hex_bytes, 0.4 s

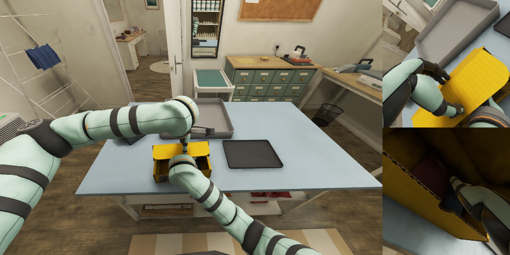R 10 531 275, 17 98 -11, 15 8 99, 26, tips 46 87 62, 21 121 81, 0 130 84. L -20 367 301, 2 99 -16, 11 -16 -98, 51, tips 12 -8 104, 18 -71 105, 3 -71 105. Base. Head -5 34. Camera 554, 1 68 74, 100 -1 0

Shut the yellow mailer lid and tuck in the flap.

8237F97F9800800800DF280080080080A7FC8038207EF7FD8008008008008008006018008008007F37FC800800800800800800800800800
